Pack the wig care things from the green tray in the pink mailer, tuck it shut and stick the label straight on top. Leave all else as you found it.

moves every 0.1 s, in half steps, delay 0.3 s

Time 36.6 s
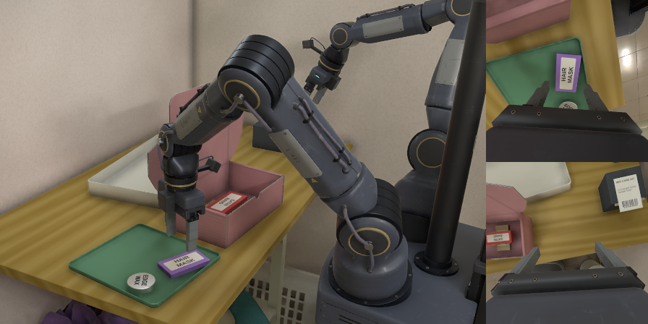C522 R550611624465591521552500586110e632533570 L474652502500600500562500422069e507548448

L499534498
L502520499
hold
hold
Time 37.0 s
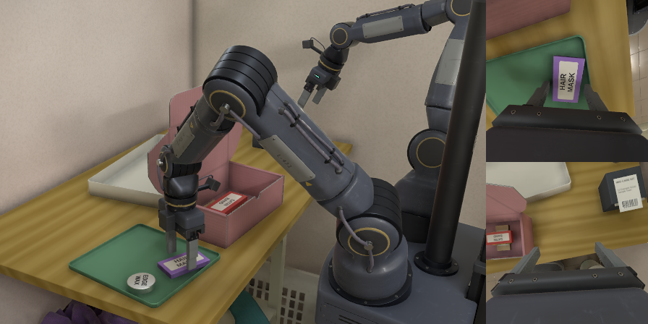C522 R550611624465591521552500586110e632533570 L474663502500600500562500422069e502553451

L500498500500500500497
hold
hold
hold
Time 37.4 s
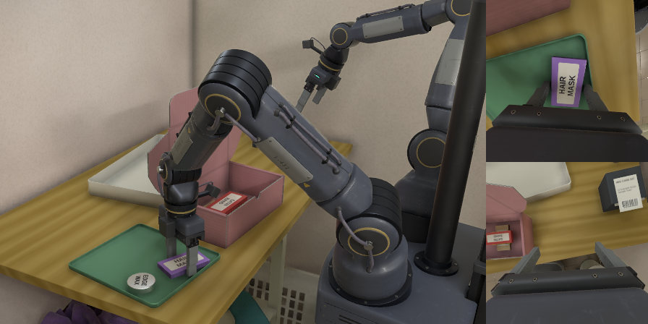C522 R550611624465591521552500586110e632533570 L474667502500600500562500422069e501554452

hold
L501498498500500500497
hold
L502498499500500500497
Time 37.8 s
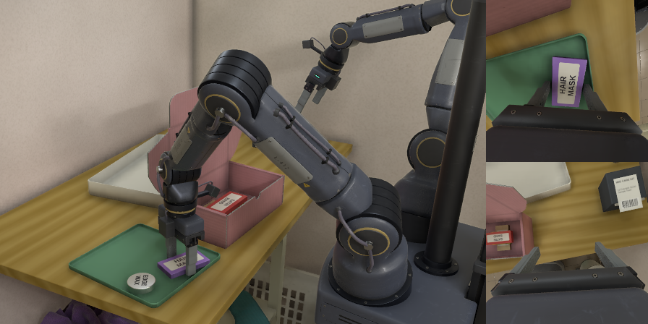C522 R550611624465591521552500586110e632533570 L474667502500600500562500422066e500554452

hold
L502498499500500500497
hold
L501498498500500500497
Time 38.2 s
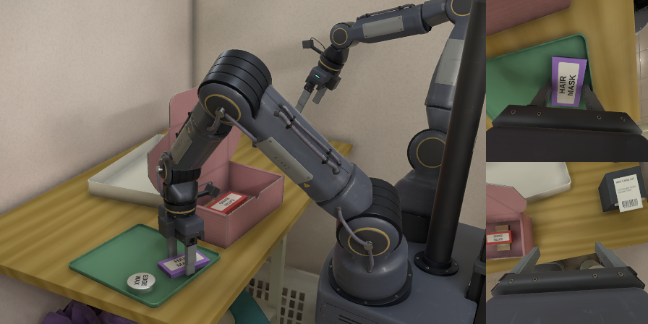C522 R550611624465591521552500586110e632533570 L474667502500600500562500422060e500554452

hold
L502500499500500500497
hold
L500498500500500500497
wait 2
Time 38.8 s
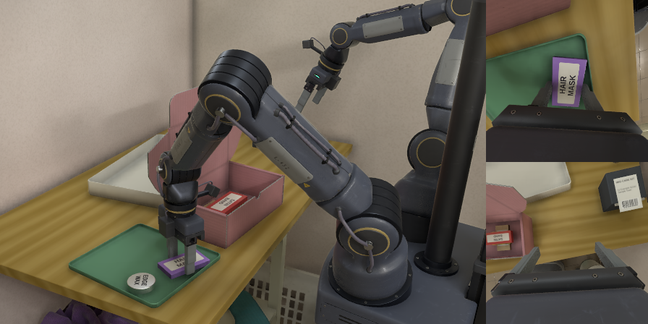C522 R550611624465591521552500586110e632533570 L474667502500600500562500422057e501554452

hold
L502474499
L502444501501498502500
L504416515501494502500
L509404533500490500500
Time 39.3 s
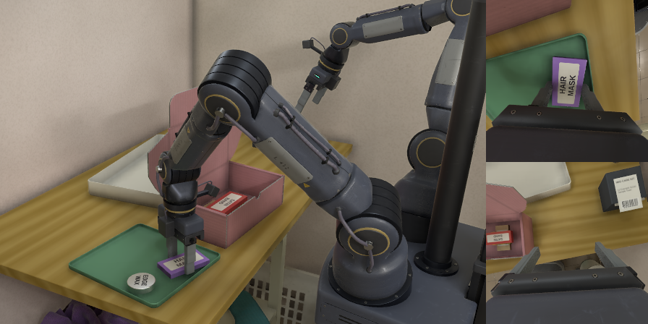C522 R550611624465591521552500586110e632533570 L473667502500600500562500422057e500554452

L516406554500486500500
L522418571500484500500
L532442589500482500500e497500538
L537466600499482498500
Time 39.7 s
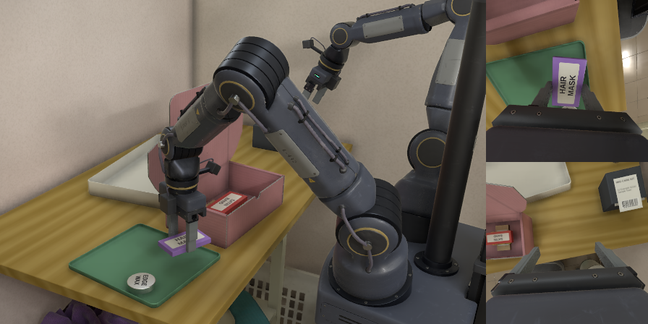C522 R550611624465591521552500586110e632533570 L474652505500600500565500424057e507548450

L540486603500484500500
L543494606500486500500
L545500606502486499500
L545504606502486499500
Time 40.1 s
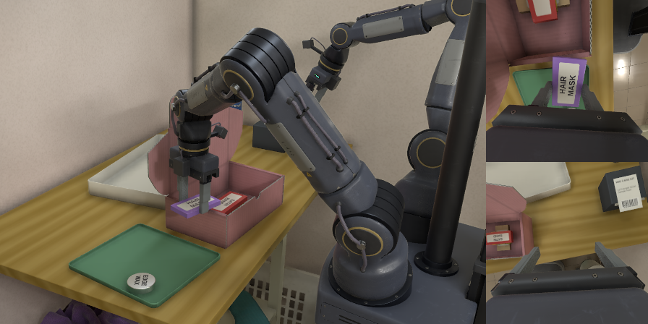C522 R550611624465591521552500586110e632533570 L479640519500600500573500432057e508547458

L545506606500484500500
L541506598500486500500
L534504582502488501500
L525502557502492501500
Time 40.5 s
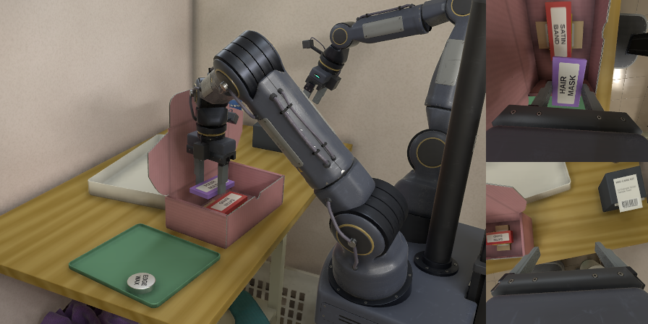C522 R550611624465591521552500586110e632533570 L488639545500600500581500441057e505550474

L514500527
L507500508
hold
hold
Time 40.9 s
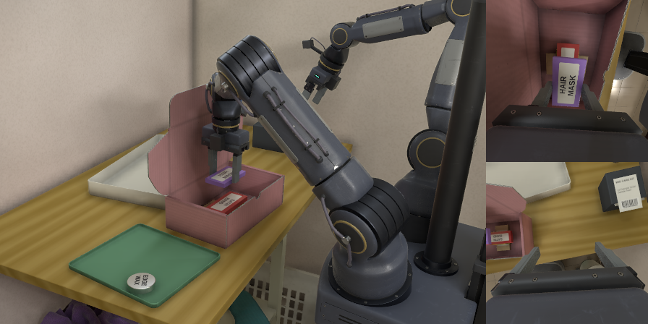C522 R550611625465591521552500586110e632533570 L495641562500600500586500448057e506555489

L499498498
L499502498
L499520498
L501542498
L501560498
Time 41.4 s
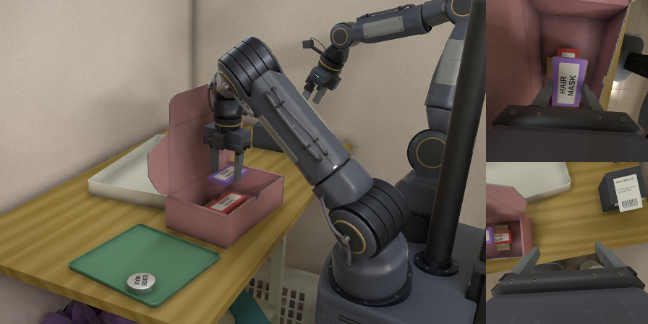C522 R550611624465591521552500586110e632533570 L495641563500600500586500448057e506555490

L501568498
L501556498
L501542498500500500510
L499520498
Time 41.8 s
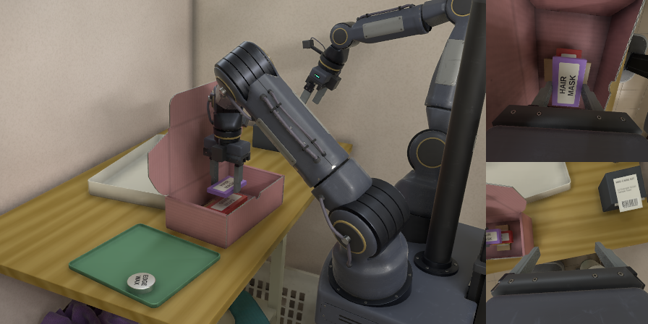C522 R550611625465591521552500586110e632533570 L495650563500600500586500448057e505558492

hold
hold
hold
hold
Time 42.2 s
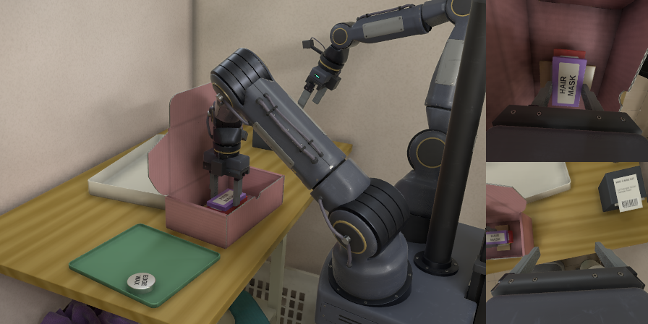C522 R550611625465591521552500586110e632533570 L495658563500600500586500448057e503561495

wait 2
L501474498
L500450494500500500503
L487436468
L470444440
